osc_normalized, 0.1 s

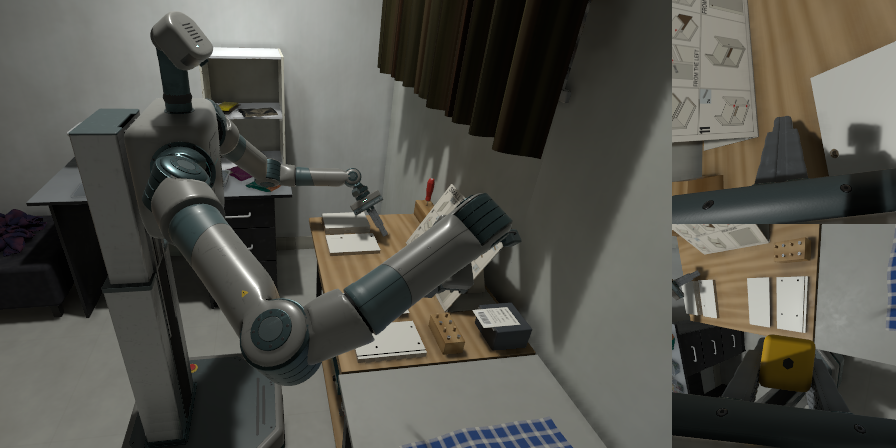R 572 -407 394, 0 54 -84, -14 -83 -54, 42. L 710 342 52, 46 -54 -71, -84 0 -54, 0. Base. Camera 263 -1051 909, 15 86 -50, 99 -15 4

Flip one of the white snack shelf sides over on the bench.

[0.000, 0.000, 0.000, 0.000, 0.000, 0.000, 0.50, -0.036, -0.001, -0.028, 0.000, 0.000, 0.000, 1.00, 0.000, 0.000, 0.000]
